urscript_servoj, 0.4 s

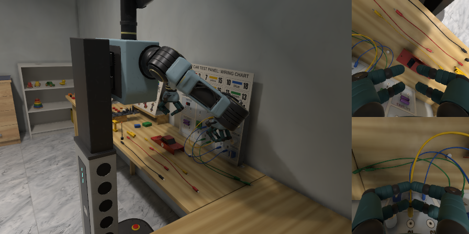R joints 44 42 -65 101 57 -89 -38, 441 -175 122, 0 0 -100, 0 100 0, 0, tips 19 -6 110, 19 8 110, -19 10 108, -19 -10 108. L joints 61 31 -81 128 67 -100 37, 306 50 217, 0 0 -100, -57 82 0, 18, tips 19 17 109, 19 -17 109, -19 -17 109, -19 17 109. Torso joints 757. Base. Camera -366 -887 593, 57 76 -31, 81 -59 5
servoj([0.7762, 0.7289, -1.1264, 1.7663, 0.9906, -1.5491, -0.6600]) # right
rq_move(255) # right
set_thumb([0.019, -0.006, 0.110]) # right
set_index([0.019, 0.008, 0.110]) # right
set_middle([-0.019, 0.010, 0.108]) # right
set_ring([-0.019, -0.010, 0.108]) # right
servoj([1.0671, 0.5416, -1.4110, 2.2256, 1.1609, -1.7393, 0.6528]) # left
rq_move(213) # left
set_thumb([0.019, 0.017, 0.109]) # left
set_index([0.019, -0.017, 0.109]) # left
set_middle([-0.019, -0.017, 0.109]) # left
set_ring([-0.019, 0.017, 0.109]) # left
set_torso([0.757])
set_base([0.000, 0.000, 0.0000])

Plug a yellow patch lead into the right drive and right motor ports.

servoj([0.7956, 0.6940, -1.1232, 1.7004, 0.9876, -1.5422, -0.6777]) # right
set_thumb([0.019, -0.002, 0.108]) # right
set_index([0.019, 0.003, 0.107]) # right
set_middle([-0.019, 0.008, 0.107]) # right
set_ring([-0.019, -0.009, 0.107]) # right
rq_move(214) # left
set_index([0.019, -0.018, 0.109]) # left
set_middle([-0.019, -0.018, 0.109]) # left
